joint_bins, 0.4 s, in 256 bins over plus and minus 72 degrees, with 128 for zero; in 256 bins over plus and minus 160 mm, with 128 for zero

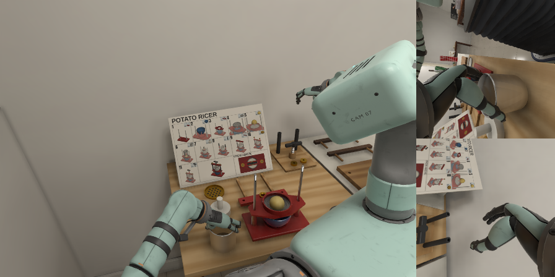R joints 49 88 -35 78 -98 46 141, 599 -519 271, 39 -21 -90, 87 41 28, 53, tips 12 6 105, 18 72 106, 4 72 105. L joints 45 44 -43 108 112 -80 -62, 413 58 71, 34 -29 -89, 65 76 0, 81, tips 12 10 103, 18 -84 106, 3 -83 105. Torso joints 259. Base. Camera -83 376 745, 75 -44 -50, -54 -84 -7

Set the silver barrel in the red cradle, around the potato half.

128 128 128 128 128 128 128 169 128 128 128 128 128 128 128 128 128 131 131 129 131 131 127 133 211 128 128 128 128 127 128 128 128 128 128 128 128 128
